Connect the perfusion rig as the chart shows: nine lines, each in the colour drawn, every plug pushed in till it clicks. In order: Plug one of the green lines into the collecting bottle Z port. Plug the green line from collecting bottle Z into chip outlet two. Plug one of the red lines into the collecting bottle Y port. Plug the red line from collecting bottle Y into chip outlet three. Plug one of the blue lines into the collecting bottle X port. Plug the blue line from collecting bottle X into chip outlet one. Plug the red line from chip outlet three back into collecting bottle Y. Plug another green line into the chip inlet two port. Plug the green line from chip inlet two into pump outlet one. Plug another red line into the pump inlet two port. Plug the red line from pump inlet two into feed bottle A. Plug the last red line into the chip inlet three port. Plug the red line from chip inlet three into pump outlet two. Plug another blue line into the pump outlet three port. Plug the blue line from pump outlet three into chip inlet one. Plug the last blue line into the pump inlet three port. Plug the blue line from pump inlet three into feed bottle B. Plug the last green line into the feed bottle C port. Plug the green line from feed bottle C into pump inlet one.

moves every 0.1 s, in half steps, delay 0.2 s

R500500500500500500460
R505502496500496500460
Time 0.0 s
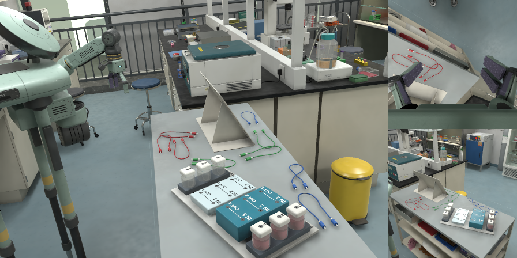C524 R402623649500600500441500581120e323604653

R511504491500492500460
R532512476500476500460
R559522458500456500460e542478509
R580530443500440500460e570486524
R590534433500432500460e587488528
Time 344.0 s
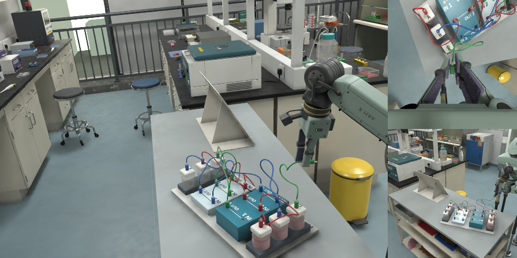C524 R563622456492598516501484599011e627608394

hold
hold
hold
hold
R494498500503504500500e500500500
R486494499507512502500e503496500
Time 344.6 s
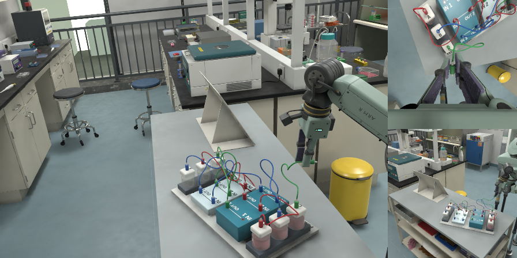C524 R563622456491598516501484599011e627608394

R466488497518528506500e489510499
R445480494528542511500e475522498
R430476492534552516500e457534499
R427476494537556519500e450536503
R427488494538556523500e449542504
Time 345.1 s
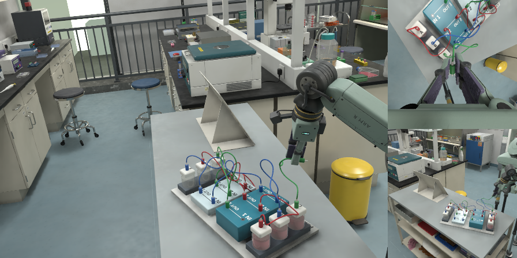C524 R552618455493593537531467589011e622611394

R424500494539558524500e444546508
R424516494539556527500e439552512
R424528497537554529500e432566519
R426536497537548531500
R429540500539548533500
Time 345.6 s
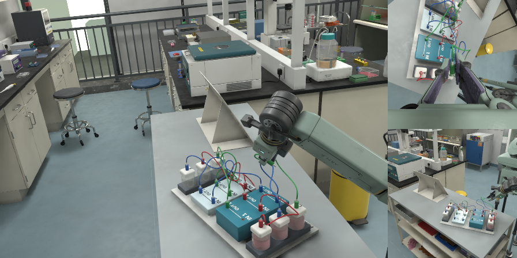C524 R530620453504570571580455540011e605624398

R444552505534544540500
R460568515528542545500
R484584527519538550500
R500596534512532548500
R506596526506522537500
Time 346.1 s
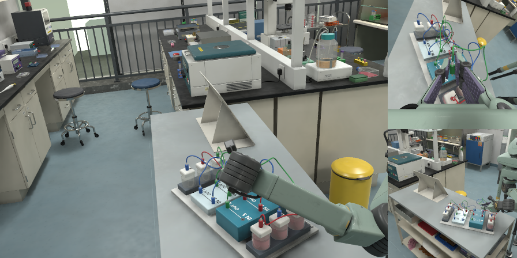C524 R519635456511553584598481499011e592646405

R506584513503512521500
R502566506501506510500
R501548502
R500528500
R500514500
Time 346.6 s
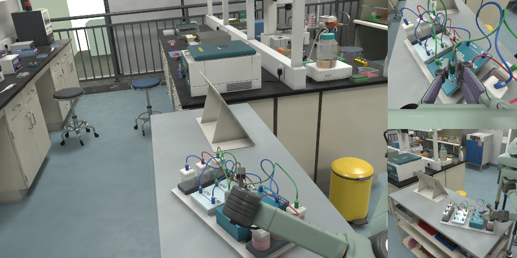C524 R520655460511553584599500487011e595662405

hold
R500502500
hold
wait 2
R500510494
R501518492
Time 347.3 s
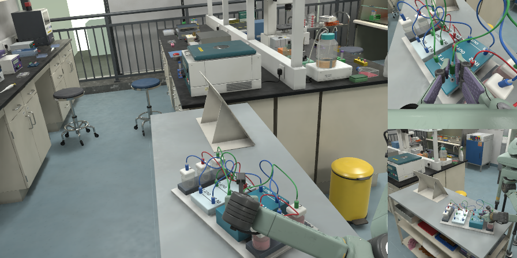C524 R520657460511553584599500487011e596663405

R499518493
R500512497
R500510497
R499508496
R498504491
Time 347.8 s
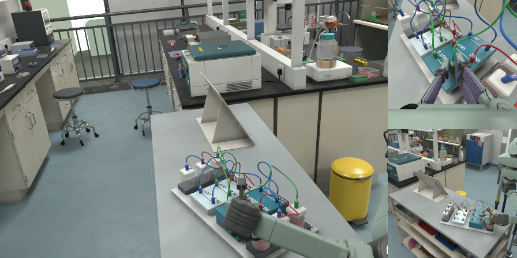C524 R520661459511553584599500487011e596665405

R497502487497500500500
R497500484493500501500e502476490
R497500484484500503500e505462485
R497502487473500505500e507444481
R498502491464498504500
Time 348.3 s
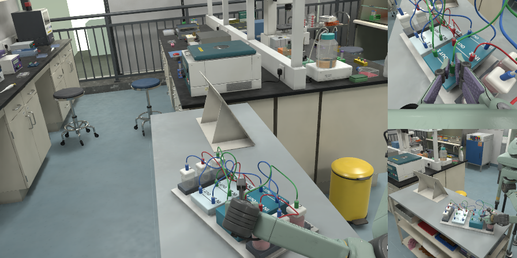C524 R520661457511556582599500487012e597661404

R499502496460498505500
R499502498461500504500e501438492
R500502500474500504500
hold
hold
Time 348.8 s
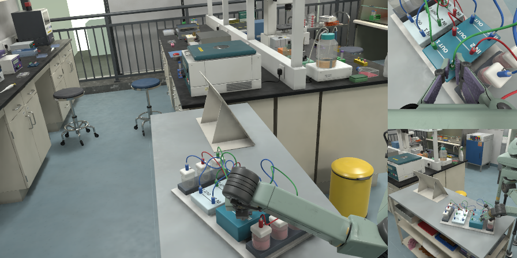C524 R520660457508578562599500487011e597647401

R499502496499500498494
R499502498499500498494
R499502498499500498494
hold
hold
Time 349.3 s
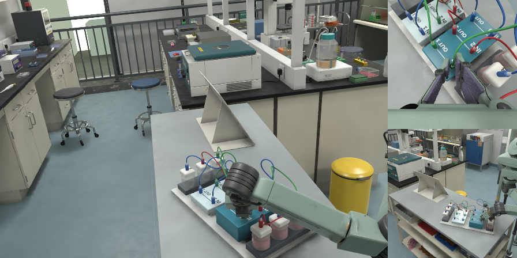C524 R520660457508578561599500487011e597646401

R499510498
R499518498
R499526498
R499530498
hold
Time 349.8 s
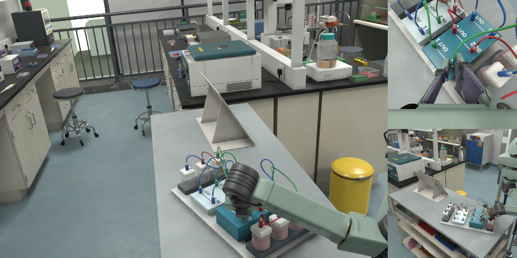C524 R520662457508578562599500487011e597647401

hold
R499512498
R499504498497500500513
R499502498
hold
hold
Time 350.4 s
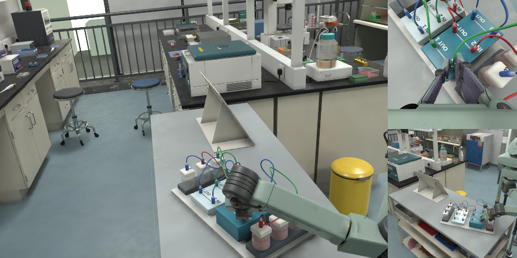C524 R520663456508578561599500487013e597648401

hold
hold
R500498500500500500506
R500494497
R498488491
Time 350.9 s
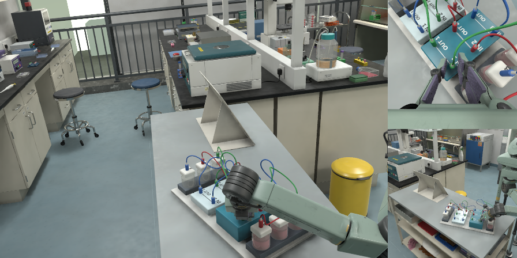C524 R520662456508579561599500487025e597647401

R496470477e499470498
R496448464e506438495
R496422449e506410498
R496402443497500500500e501400507
R500390450488498505500e515388511
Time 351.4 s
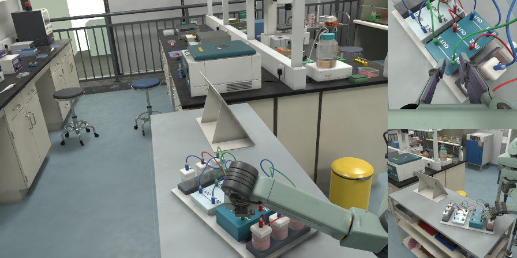C524 R519651449508579561599500487030e598635400

R511392470476496512500e525392510
R531394497463496518500e546398505
R553408526457496521500
R574438550466496516500e562442492
R591468564484498506500e557478483
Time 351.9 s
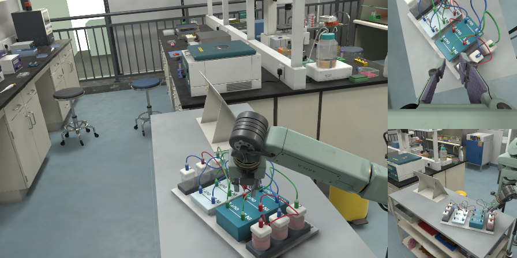C524 R525623444496592540599509489030e607607402

R601490572499500498500e553494479
R606498578506502495500e551500480
R608506581506502492500e545504482
R609514578505502490500e541502486
R605526576502502490500e536498490
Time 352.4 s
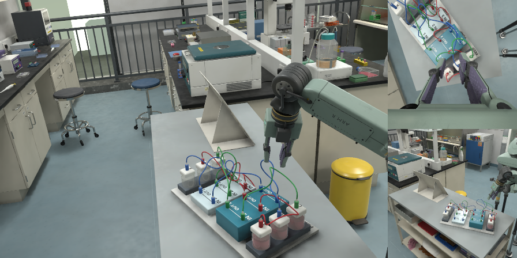C524 R552620464495594534599510489030e621604398

R603536575498502491500
R598538572495502491500
R586534561495502491500e502502499
R559524542e486514496
R529512522500502494500e480518496
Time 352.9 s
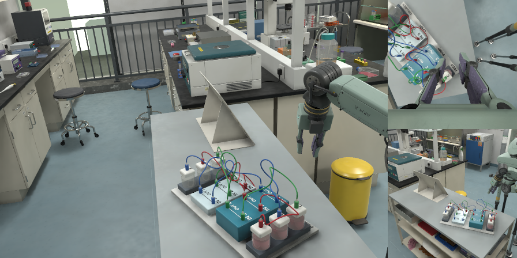C524 R578628482501595530599503488030e628602397

R511504509502500496500e486512499
hold
hold
hold
R500500500
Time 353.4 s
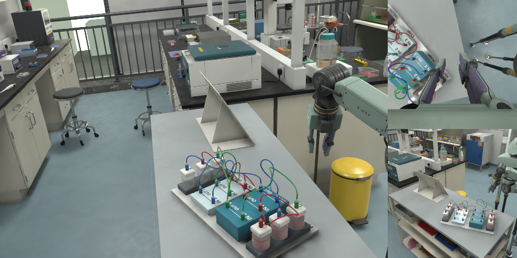C524 R582630485503595530599501487030e626604396

hold
hold
hold
hold
hold
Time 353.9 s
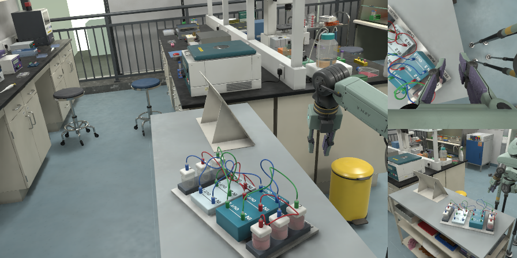C524 R582630485503595530599501487030e626604396

hold
hold
hold
hold
hold
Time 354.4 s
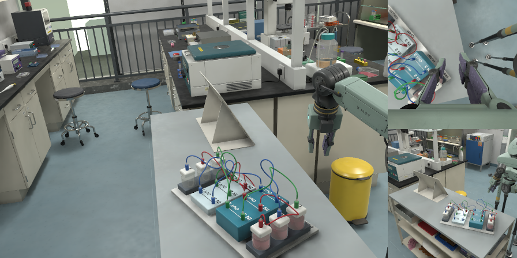C524 R582630485503595530599501487030e626604396

done
